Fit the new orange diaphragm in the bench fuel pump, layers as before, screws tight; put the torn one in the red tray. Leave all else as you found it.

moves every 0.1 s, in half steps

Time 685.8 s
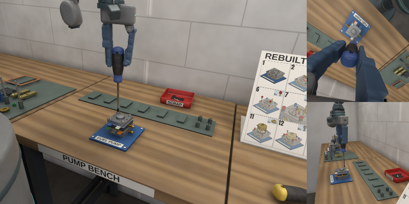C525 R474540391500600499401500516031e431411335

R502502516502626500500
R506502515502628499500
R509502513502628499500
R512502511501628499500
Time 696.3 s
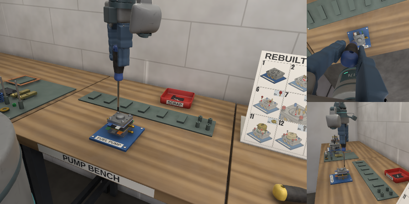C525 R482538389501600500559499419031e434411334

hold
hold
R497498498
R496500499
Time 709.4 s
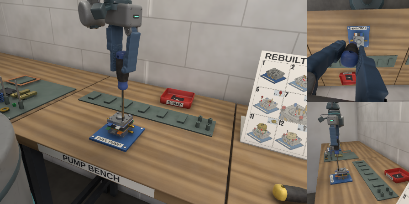C525 R480539379500600498425501566031e431409329

R510504512502628499500
R513504509501628498500
R515504505503628499500
R516504501502628498500
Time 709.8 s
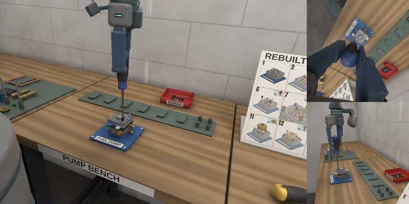C525 R483539381499600500516501599031e434410331

R516504497500628498500
R515502496499628498500
R513502491499628498500
R511502488499618498500
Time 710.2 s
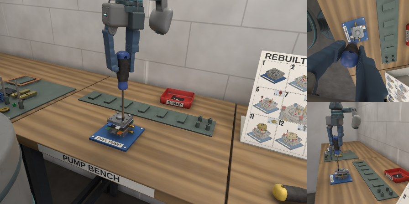C525 R487540381499600501587500549031e435411331

R507502490498576499500
R502502495498532499500
hold
R499500498499500498500
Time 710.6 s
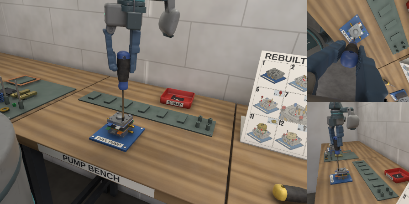C525 R487540380499600501596501527031e436411331

hold
hold
R499494498
R496486499499490498500
R491486502499450498500
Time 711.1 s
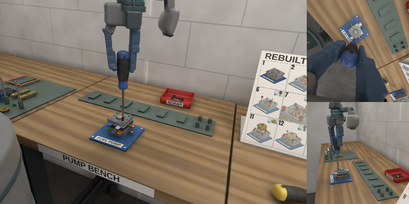C525 R487539380500600500596500529031e435411331

R486492506501404498500
R480498506500378500500
R480496503500374500500
R479496497501376501500
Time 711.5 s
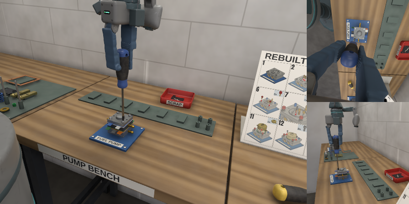C525 R484538381500600499549500587031e433410330

R478496494503376501500
R481498491502374499500
R483498489500374500500
R488498486500374500500
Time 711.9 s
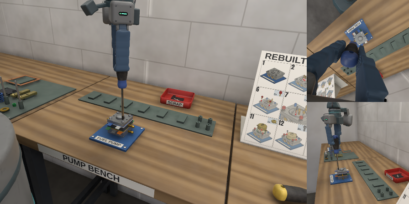C525 R481538380500600500473500596031e431409329

R490498483500374500500
R495498479501374498500
R498496480501374499500
R501498481500374500500
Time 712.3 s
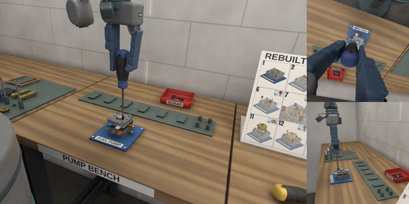C525 R480538376500600501404500529031e430408327

R506498484499374498500
R509498485500374498500
R512496488500372498500
R514496493499372497500
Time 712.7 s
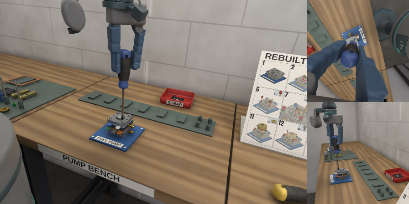C525 R481538374500600500412500453031e430408326

R515498496500374497500
R516498499499374499500
R515498503500374500500
R514496506502374499500
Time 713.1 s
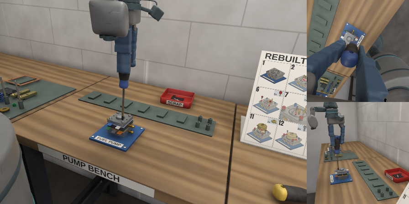C525 R486538374500600499493499400031e432409327

R511496509502382498500
R503498505502422498500
R499498502
hold
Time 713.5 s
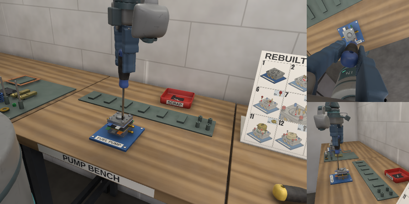C525 R487538375500600500548500412031e433410328

R498496499500500500500
hold
hold
hold
R497500496
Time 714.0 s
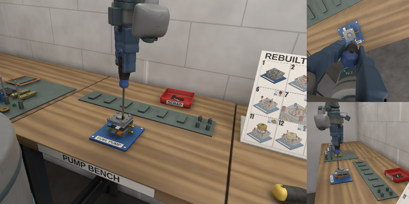C525 R487538375500600500548500412031e433410328

R499506497
R497510498500506500500
R491508495500548500500
R485504490500596500500
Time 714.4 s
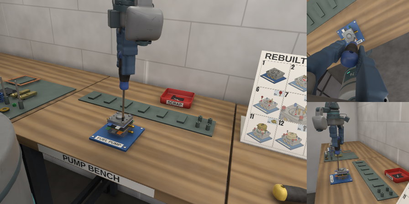C525 R487540374500600500528500404031e434410328

R480502490500622500500
R479502492500626502500
R480502499500626502500
R480502503501628502500
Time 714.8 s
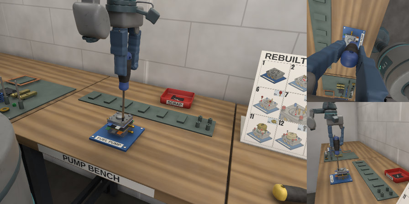C525 R483540373501600500443500418031e432409327

R481502508501628502500
R484502509503628503500
R486502512503628502500
R489502515502628501500
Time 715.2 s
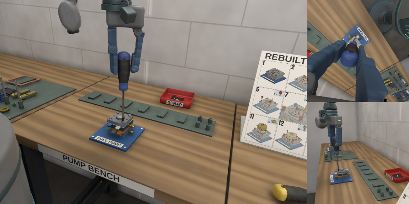C525 R480540376500600499400500494031e431409327

R493502517502626500500
R499502516502626500500
R502502516504628499500
R506502515504628498500
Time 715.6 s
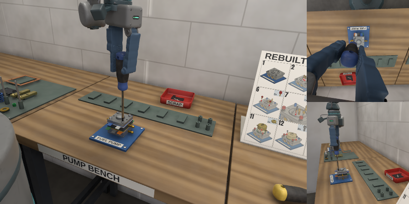C525 R480540379499600499433501574031e432409329

R509502513502628499500
R515502511501626498500
R515502506501626498500
R516502503501628496500
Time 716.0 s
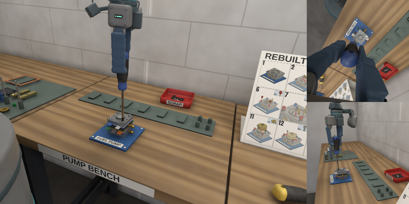C525 R483540381499600499516501599031e434410331

R516502497500628496500
R517502493499628498500
R515502490499628498500
R514502488499618498500
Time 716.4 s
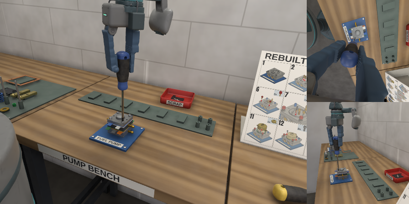C525 R486540381499600501587501549031e435411331

R506502492497576498500
R502500495497532497500
R499500497
hold
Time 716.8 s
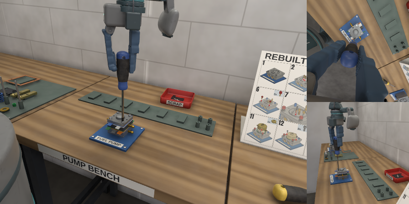C525 R487540380499600500596500527031e435411331

hold
R499494498
R499488498499492498500
R492486500499450498500
R486492504501404498500
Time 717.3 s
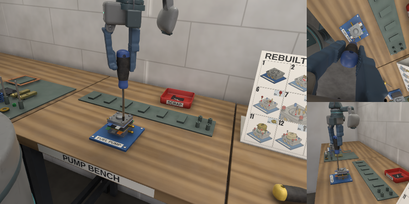C525 R487538380501600500592500539031e434410330

R480496506500378500500
R479498505500374500500
R479498497501374501500
R478498494501376502500
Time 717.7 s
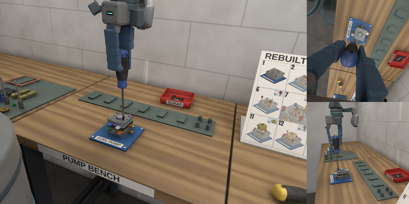C525 R483538381500600500528500596031e433410330

R482496488500376500500
R485496489500374500500
R486498486500374500500
R490498483500374500500
